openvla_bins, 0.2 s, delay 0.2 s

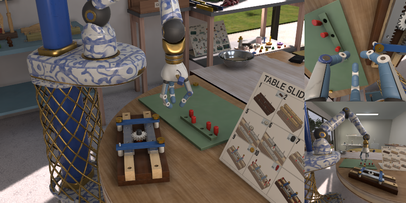R 79 4 1282, 5 91 42, -94 -10 32, 30, tips 0 -23 146, 20 11 146, -20 12 146. Base. Camera 1426, -4 -90 -42

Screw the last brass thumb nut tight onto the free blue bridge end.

139 116 162 127 98 115 55 128 128 128 128 128 128 128 128 128 128 128 128
